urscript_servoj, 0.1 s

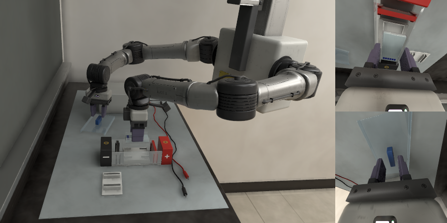R joints 74 52 -82 95 80 -87 -9, 547 -311 60, 0 0 -100, 79 -62 0, 32. L joints 91 12 -100 88 92 -80 52, 525 -18 101, 0 0 -100, 39 92 0, 49. Torso joints 369. Base. Camera 958 737 573, -54 -74 -40, -83 55 10
servoj([1.2923, 0.9003, -1.4294, 1.6539, 1.3940, -1.5115, -0.1598]) # right
rq_move(168) # right
servoj([1.5957, 0.2128, -1.7515, 1.5274, 1.6072, -1.3979, 0.9074]) # left
rq_move(121) # left
set_torso([0.369])
set_base([0.000, 0.000, 0.0000])

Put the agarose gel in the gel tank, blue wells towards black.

servoj([1.2933, 0.9004, -1.4289, 1.6539, 1.3946, -1.5124, -0.1600]) # right
servoj([1.5811, 0.2117, -1.7553, 1.5233, 1.5941, -1.3888, 0.9111]) # left
rq_move(134) # left
